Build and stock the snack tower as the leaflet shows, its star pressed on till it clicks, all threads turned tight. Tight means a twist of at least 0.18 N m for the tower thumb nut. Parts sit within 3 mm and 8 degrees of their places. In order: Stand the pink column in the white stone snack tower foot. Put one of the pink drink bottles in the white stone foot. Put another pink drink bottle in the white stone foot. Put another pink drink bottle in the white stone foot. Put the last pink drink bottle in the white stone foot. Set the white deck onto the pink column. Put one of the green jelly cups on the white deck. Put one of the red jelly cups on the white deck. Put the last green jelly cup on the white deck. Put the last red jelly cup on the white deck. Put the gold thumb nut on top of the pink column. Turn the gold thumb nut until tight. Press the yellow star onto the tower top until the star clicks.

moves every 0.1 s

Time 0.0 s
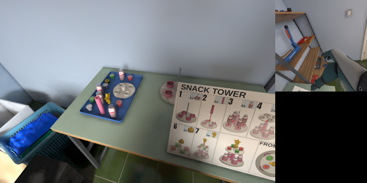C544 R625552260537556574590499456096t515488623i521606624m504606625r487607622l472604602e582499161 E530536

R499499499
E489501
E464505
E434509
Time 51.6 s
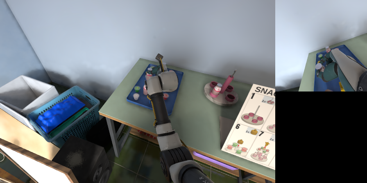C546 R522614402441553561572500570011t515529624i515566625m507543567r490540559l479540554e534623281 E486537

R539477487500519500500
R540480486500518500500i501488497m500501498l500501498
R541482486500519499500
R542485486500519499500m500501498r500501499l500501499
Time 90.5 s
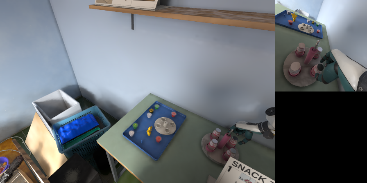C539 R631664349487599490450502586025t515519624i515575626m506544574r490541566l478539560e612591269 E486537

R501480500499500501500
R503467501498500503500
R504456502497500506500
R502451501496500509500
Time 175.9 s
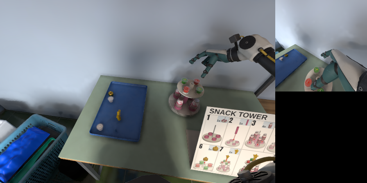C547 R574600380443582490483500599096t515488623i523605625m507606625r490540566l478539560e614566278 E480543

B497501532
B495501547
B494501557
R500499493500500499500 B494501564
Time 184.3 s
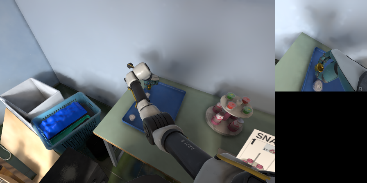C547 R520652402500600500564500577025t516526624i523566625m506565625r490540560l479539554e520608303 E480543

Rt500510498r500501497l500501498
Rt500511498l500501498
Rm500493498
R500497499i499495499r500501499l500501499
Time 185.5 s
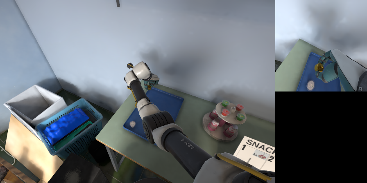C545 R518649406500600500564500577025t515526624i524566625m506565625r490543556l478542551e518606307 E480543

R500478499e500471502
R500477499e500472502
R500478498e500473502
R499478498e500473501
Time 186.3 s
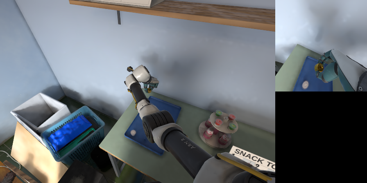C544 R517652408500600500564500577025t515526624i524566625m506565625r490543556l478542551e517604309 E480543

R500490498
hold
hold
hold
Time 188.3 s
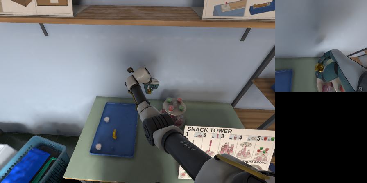C544 R517653406499600500564500577024t515526624i524566625m506565625r490543556l478542551e518606306 E480543

hold
hold
hold
hold
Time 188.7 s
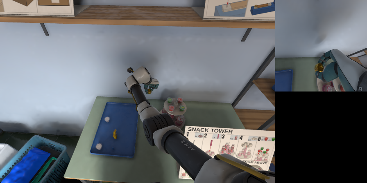C544 R518653407500600500564500577024t515526624i524566625m506565625r490543556l478542551e518606306 E480543

R501498497
hold
hold
R500495496500499500500
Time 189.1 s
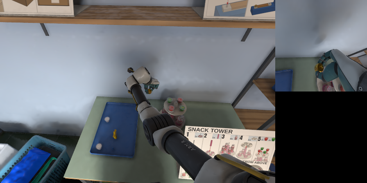C544 R518653406500600500564500577024t515526624i524566625m506565625r490543556l478542551e518606306 E480543

R502484496500494500500
R505471495500488500500
R513465491500483500500
R521466487500481500500
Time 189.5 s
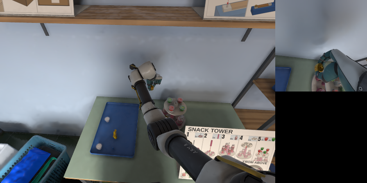C544 R522642404499600500548500588024t515526624i524566625m506565625r490543556l478542551e522610304 E480543

R530475483500481500500
R535484480500480500500
R537494478500480500500
R538501478500481500500
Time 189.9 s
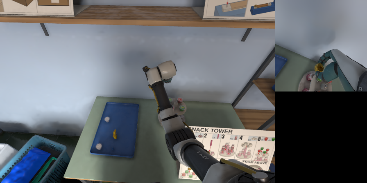C544 R536637397500600500521500598024t515526624i524566625m506565625r490543556l478542551e539619299 E480543

R538507478500481500500
R536511478500480500500
R535516479500480500500
R533520481499481500500
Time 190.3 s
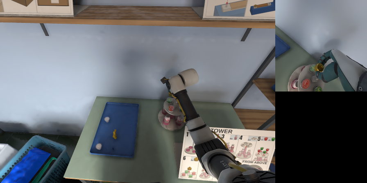C544 R551643389500600500492500600024t515526624i524566625m506565625r490543556l478542551e564622289 E480543

R529521484499483500500
R522518487500487501500
R512511491501493501500
R504503496
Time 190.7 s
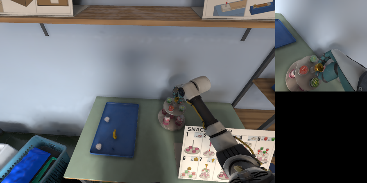C544 R559650385500600500476500597024t515526624i524566625m506565625r490543556l478542551e580618282 E480543

R500498498500500500500
hold
hold
hold
hold
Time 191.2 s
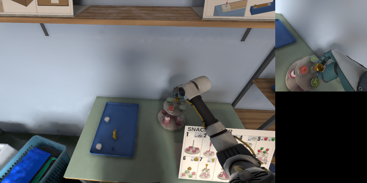C544 R559649385500600500476500597024t515526624i524566625m506565625r490543556l478542551e580618283 E480543

R499502499
R498504499
R498505499
R499505498
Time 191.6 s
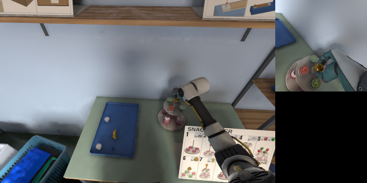C544 R559652385500600500476500597024t515526624i524566625m506565625r490543556l478542551e579619282 E480543

R500506498
R500506498
R500503498
hold
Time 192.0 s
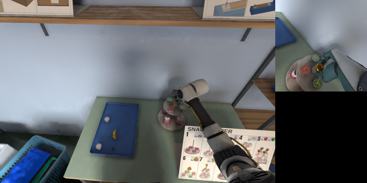C544 R559654385500600500476500597024t515526624i524565625m506565625r490543556l478542551e578620282 E480543

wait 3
R501499498
hold
hold
R501499498500520500500
R501499498500541500500
R501499497500551499500
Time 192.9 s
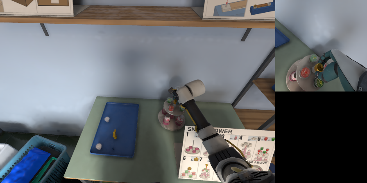C544 R559654385499600500504500600025t516526624i524566625m506565625r490543556l478542551e572623282 E480543

R501500497500552499500
R501500497500552499500
R501499497500551499500
R502499497499552499500
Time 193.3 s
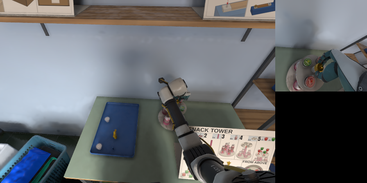C544 R560654385499600500572500570024t516526624i524566625m507564625r490543556l478542551e552626288 E480543

R502500497499551499500
R501500497500551499500
R501499496500550499500
R501499496500543500500
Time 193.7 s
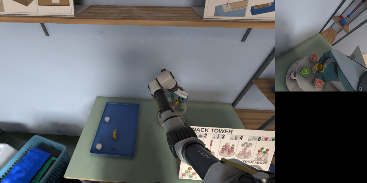C544 R560654385500600500600500503025t516525624i524565625m506564624r490543556l478542551e539616302 E480543

R501499495500535500500
R501499495500531500500
R501499495499522500500
R502499495499510500500
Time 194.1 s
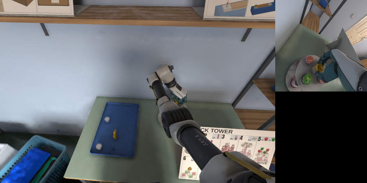C544 R560654384500600500591500459025t515525625i524565625m506564624r490543556l478542551e534603312 E480543

hold
Rt500516496i499498499m500494497
Rt500514497i499498500m500494498
R501499494t500506499i500499500m500497499
Rt500499500i501500500m500501500
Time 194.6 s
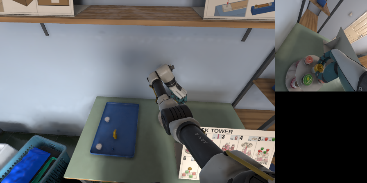C544 R560654384500600499590499457025t515524625i523565625m507564624r490543556l478542551e534602312 E480543

Rt500497500i500502500m500503500
R501499495t499496500i500505500m500505500
Rt499496499i500507500m500508500r500499502l500499501
Ri500506500r500498506l501498505
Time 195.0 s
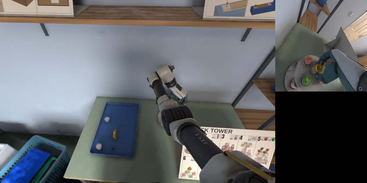C544 R560654384500600499591499458035t515519625i524569625m507568624r490543556l478541551e534602312 E480543

R500498497501500500500t500499500m500505501r500498504l500499504
Rt500502500r500497504l501499506
R500498497501490500500r500499505
R499498497500477500500i500501500l501499504
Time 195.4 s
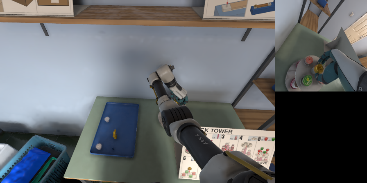C544 R560654384500600500593500462039t515519624i524573625m507573625r490540562l479539557e535604311 E480543

R499499497500470500500l500500502
R499498498500465500500r500500502
R500499498500456500500l500500501
R500499498501450500500
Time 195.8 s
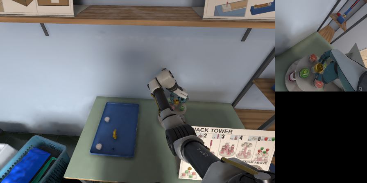C544 R560654384500600499599500514039t515520624i524573625m507573625r490540566l478539559e540618299 E480543

R500499497501446500500
R499498497500445500500
R500498498500444500500
R500498499500445500500
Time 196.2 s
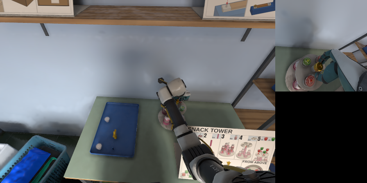C544 R560654384501600499559500581039t515520624i524574625m507573625r490540566l478539560e556627285 E480543

R500499499500445501500
R499499498500445501500
R500498498501448501500
R500498498501451501500
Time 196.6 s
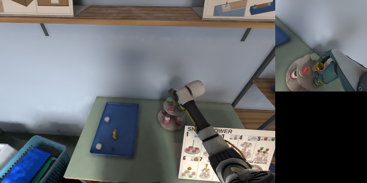C544 R559654384501600500483501599039t515520624i524574625m507573625r490540566l478539560e576621281 E480543

R500498498500454501500
R500498498499456501500
R500497499499455501500
R501498499499455501500
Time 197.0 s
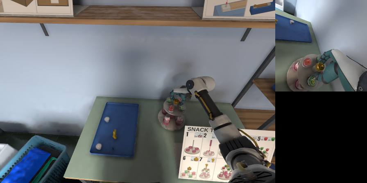C544 R559655384502600500426501567039t515520624i524574625m507573625r490540566l478539560e582612289 E480543

R500498498500456501500
R498497497500464502500
R499496496500474501500
R500497496500479500500
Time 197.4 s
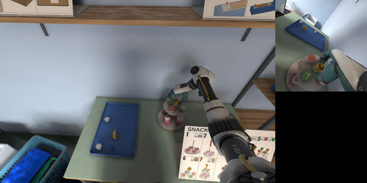C544 R559654384500600500402500521039t515520624i524574625m507573625r490540566l478539560e573605302 E480543

R500498496500480500500
R498498496500480500500
R498497494500484500500
R497496494500492499500
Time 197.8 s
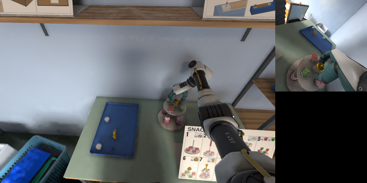C544 R559654384499600500400499493039t515520624i524574625m507573625r490540566l478539560e565596312 E480543

R499497493
R499497493
hold
hold
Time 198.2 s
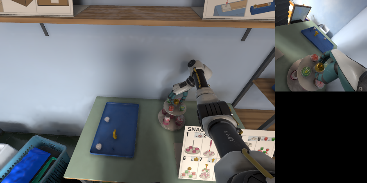C544 R559654385500600500400500491039t515520624i524574625m507573625r490540566l478539560e564596312 E480543

hold
R497497493
hold
R498497493
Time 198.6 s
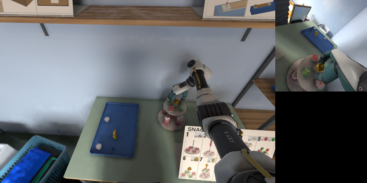C544 R559654384500600499400500491039t515520624i524574625m507573625r490540566l478539560e564597312 E480543

hold
hold
Rt500505500i500496500m500495500
hold
Rm500495500
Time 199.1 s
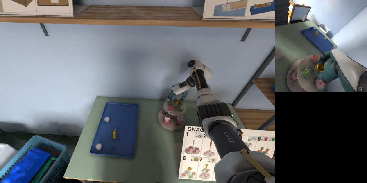C544 R559654384500600499400500491031t515524624i524570625m507569625r490540566l478539560e564597312 E480543

Rt500504500i500496500m500495500
Ri500496500m500499500
Rt500501500
Rt500499500i500496500
Ri500496500
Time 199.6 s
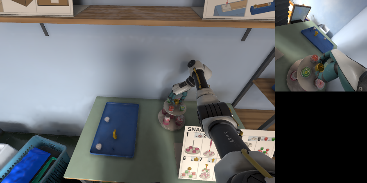C544 R559654384500600500400500491028t515524624i524566625m507569626r490540566l478539560e564597312 E480543

Rt500504499i500499500m499497499
Rt501510498i499498499m499494498r500500498l500500498
R499498494500502500500t500509498m500495498r500500497l501500497
R500498495500510500500t501509498i499497499
R500498495501518500500t501509498i499496499m500495498r500500497l501501497
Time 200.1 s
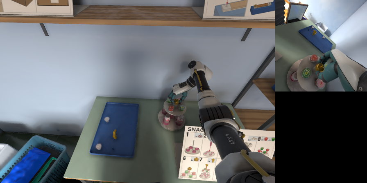C544 R559654384500600499400500500025t515527624i523566625m507568625r490540563l479539557e566599310 E480543

R500498496501522500500r500500497
R500498496501522500500t501510498i499495499m499494498l501500498
R500498497500524500500t502511498m500493498r500500497l500500498
R500498498500533500500t502513497i500494498m500492497l500500498
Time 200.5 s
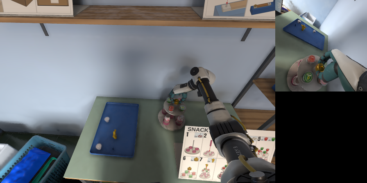C544 R559654384500600499406501534025t514527624i523566625m506568625r490540560l479540554e575607299 E480543

R500498498501542500500r500501497l500500498
R500498497501545500500m500492498l500501498
R500498497501545500500t502512497
R500498498501546500500
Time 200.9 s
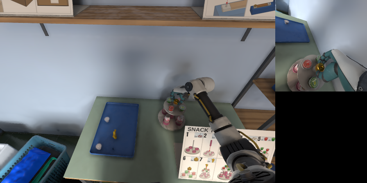C544 R558654384500600500446500584025t514528624i524566625m507569626r490541558l479541552e583614285 E480543

R500499498501547500500m499491497r499501499l500501499
R500499498500548500500
R501499497500551499500
R501498497500554499500i498493498m500491497r500501499
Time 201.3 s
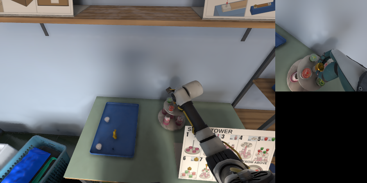C544 R558654384499600500514500599024t516529624i525567625m506568626r490542557l478542551e572624280 E480543

R501498497500556499500
R501499497499557499500
R501499497499557499500
R501498497499556499500t498510497i498491498r500501500
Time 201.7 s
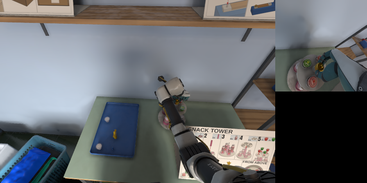C544 R559654384498600501581501558024t518528624i524567625m506567625r490542556l478542551e551626288 E480543

R501498496498555499500
R500498496498555499500t497512497i499492499m500494498
R500498495498548499500
R500498494499540499500
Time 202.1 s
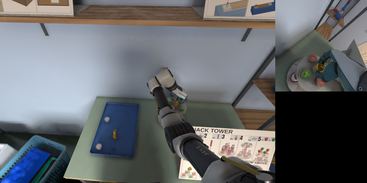C544 R559654384499600501599501489024t516526624i524565625m506566625r490543556l478542551e538614302 E480543

R500498493499535499500t498514496i499495498m500495498
R500498493498529499500
R499498493498516500500
hold
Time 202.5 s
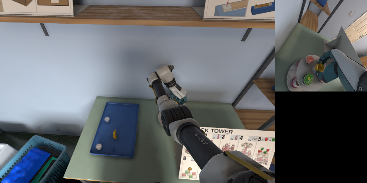C544 R559654384500600501590500457024t516526624i524565625m506566625r490543556l478542551e534602312 E480543

hold
Rt498512497i499496499m500496498
Rt499505499i499498500m500498500
Rt500499500i500501500m500501500
Rt500497500i500503500m500503500
Rt500496500i500505500m500505500
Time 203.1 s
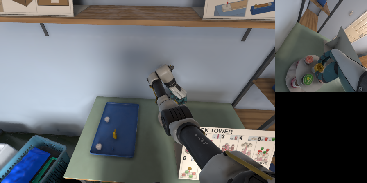C544 R559654384500600500590500457030t516523624i524567625m506568625r490543556l478542551e534602312 E480543

Rt499496500i500507500m500506500r500499502l500499501
Rt499496500m500505500r500498506l501498505
R500497496t500498500r500499505l500499504
R500497496500499500500r500499503l500499503
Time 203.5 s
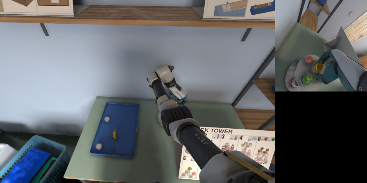C544 R559654384500600500591500458039t515519624i524573625m506573625r490541561l478540555e534602312 E480543

R500498496500489500500t500501500r500500502l500500502
R499498497501476500500r500500502
R499499497501469500500r500500502
R500498497500464500500r500500502l500500502
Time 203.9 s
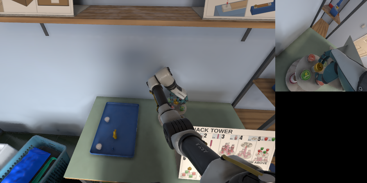C544 R559654384499600500600501491039t515520624i524573625m506574625r490541563l478540557e536612305 E480543

R500498498500456499500r500500502
R500499498500450500500
R500499498500447500500r500499501l501500501
R500498498501445500500r500499501
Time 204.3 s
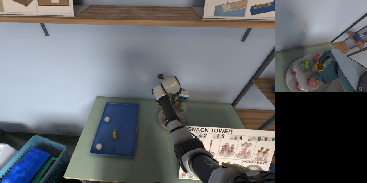C544 R559654384500600499580500561038t515520624i524573625m506574625r490541565l478540559e546624291 E480543

R500498498501444500500
R500498498501444500500l500499501
R500499498500444501500
R500499498500446501500
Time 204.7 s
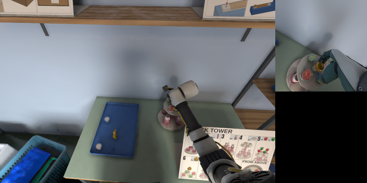C544 R559654384501600499510501599038t515520624i524573625m506574625r490540566l478539560e567625281 E480543

R500498499500449501500
R501498498500451501500
R501498498500454501500
R501497498500455501500
